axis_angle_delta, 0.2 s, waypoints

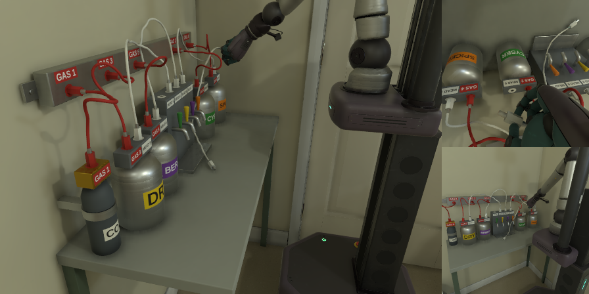R 547 -152 323, 86 -49 -15, 14 51 -85, 4, tips 18 33 106, 19 59 108, 6 46 62, -10 44 55, -22 42 50. Base. Camera 250 1084 508, 22 -88 -41, -97 -24 0

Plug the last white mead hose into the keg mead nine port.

position: 1.0 0.1 0.0; rotation: 0.30 -0.95 0.07 7.5; gripper: 0.0; thumb: 0.2 1.0 -0.5; index: 0.2 -1.0 -0.5; middle: 0.0 -0.1 0.1; ring: 0.0 0.0 0.1; little: 0.1 0.0 0.0
base: 0.0 0.0 0.0
